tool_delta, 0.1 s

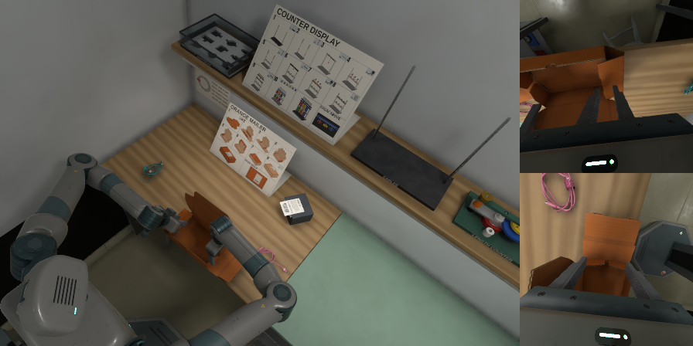R -16 1420 553, 0 100 1, -61 0 -79, 93. L -197 1395 685, 31 86 40, -79 0 61, 31. Base. Camera 2308, 9 82 57, 99 -11 0

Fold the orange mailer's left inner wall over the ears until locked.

R501501505499501500501 L500505499504504498500 B500500500
